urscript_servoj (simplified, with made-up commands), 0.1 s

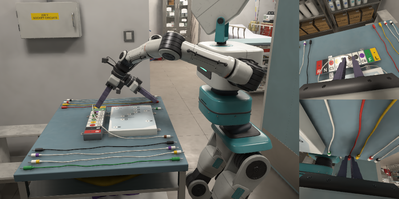R joints 104 37 -129 80 -44 104 -147, 338 -270 28, -76 2 -64, -3 -100 0, 13. L joints 114 -3 -120 71 -89 56 -110, 633 -55 97, 56 -6 -83, -12 -99 -2, 23. Torso joints 332. Base. Camera 530 1158 523, -11 -94 -32, -99 12 -2
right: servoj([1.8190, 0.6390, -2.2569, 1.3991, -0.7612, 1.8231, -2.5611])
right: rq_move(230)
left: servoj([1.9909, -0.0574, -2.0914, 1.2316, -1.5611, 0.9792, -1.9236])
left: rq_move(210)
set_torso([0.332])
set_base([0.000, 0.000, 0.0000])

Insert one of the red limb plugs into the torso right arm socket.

right: servoj([1.9461, 0.6233, -2.2348, 1.5223, -0.7967, 1.8159, -2.5126])
right: rq_move(255)
left: servoj([2.0770, 0.0423, -2.0593, 1.3392, -1.5533, 0.9683, -1.8010])
set_base([0.000, 0.000, -0.0002])
